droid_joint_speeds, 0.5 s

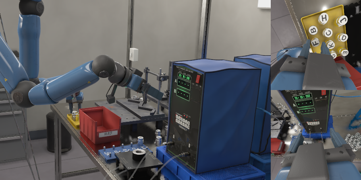R joints 4 30 90 44 -76 -43, 721 -107 398, 60 64 -49, 73 -69 0, 94. L joints 71 -10 102 -9 -76 32, 160 557 67, -6 30 -95, 98 20 0, 39. Torso joints 769. Base. Camera 925 -1307 707, -21 95 -24, 97 22 4

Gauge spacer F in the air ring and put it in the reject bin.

[0.00, 0.00, 0.00, 0.00, 0.00, 0.00, 0.00, 0.01, 0.01, -0.11, 0.00, 0.10, 0.01, 0.58, 0.000, 0.000, 0.000, 0.000]
